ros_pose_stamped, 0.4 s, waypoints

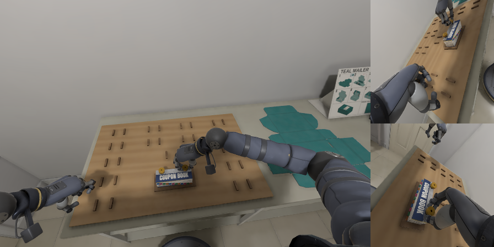R 424 -50 952, -1 0 -100, 23 97 0, 17, tips 14 29 124, 24 61 125, 6 61 125, -10 41 57, -21 41 52. L 340 319 986, 0 0 -100, -77 64 0, 18, tips 17 -24 106, 17 -70 108, 6 -44 74, -10 -41 66, -21 -39 60. Base. Camera 129 -11 1550, 67 -9 -73, -13 -99 0
right_pose: {position: {x: 0.4243, y: -0.0497, z: 0.9521}, orientation: {x: -0.114, y: -0.993, z: 0.000, w: 0.004}}
right_gripper: {position: 0.0169}
right_thumb: {thumb_x: 0.0141, thumb_y: 0.0292, thumb_z: 0.1241}
right_index: {index_x: 0.0238, index_y: 0.0613, index_z: 0.1251}
right_middle: {middle_x: 0.0064, middle_y: 0.0607, middle_z: 0.1249}
right_ring: {ring_x: -0.0096, ring_y: 0.0413, ring_z: 0.0568}
right_little: {little_x: -0.0215, little_y: 0.0408, little_z: 0.0521}
left_pose: {position: {x: 0.3395, y: 0.3188, z: 0.9856}, orientation: {x: 0.422, y: -0.906, z: 0.000, w: 0.001}}
left_gripper: {position: 0.0179}
left_thumb: {thumb_x: 0.0171, thumb_y: -0.0240, thumb_z: 0.1062}
left_index: {index_x: 0.0170, index_y: -0.0700, index_z: 0.1076}
left_middle: {middle_x: 0.0065, middle_y: -0.0439, middle_z: 0.0738}
left_ring: {ring_x: -0.0096, ring_y: -0.0405, ring_z: 0.0656}
left_little: {little_x: -0.0214, little_y: -0.0387, little_z: 0.0596}
base: {forward: 0.0000, left: 0.0000, turn_left: 0.000}

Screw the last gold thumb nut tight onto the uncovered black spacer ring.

right_pose: {position: {x: 0.4245, y: -0.0501, z: 0.9508}, orientation: {x: -0.513, y: -0.859, z: 0.000, w: 0.000}}
right_gripper: {position: 0.0019}
right_thumb: {thumb_x: 0.0168, thumb_y: 0.0518, thumb_z: 0.1165}
right_index: {index_x: 0.0218, index_y: 0.0501, index_z: 0.1212}
right_middle: {middle_x: 0.0059, middle_y: 0.0504, middle_z: 0.1203}
right_ring: {ring_x: -0.0101, ring_y: 0.0437, ring_z: 0.0555}
right_little: {little_x: -0.0217, little_y: 0.0424, little_z: 0.0507}
left_pose: {position: {x: 0.3397, y: 0.3194, z: 0.9857}, orientation: {x: 0.422, y: -0.906, z: 0.000, w: 0.000}}
left_gripper: {position: 0.0181}
left_thumb: {thumb_x: 0.0166, thumb_y: -0.0238, thumb_z: 0.1063}
left_index: {index_x: 0.0170, index_y: -0.0701, index_z: 0.1076}
left_middle: {middle_x: 0.0065, middle_y: -0.0439, middle_z: 0.0740}
left_ring: {ring_x: -0.0097, ring_y: -0.0404, ring_z: 0.0656}
left_little: {little_x: -0.0213, little_y: -0.0387, little_z: 0.0596}
base: {forward: 0.0000, left: 0.0000, turn_left: 0.001}
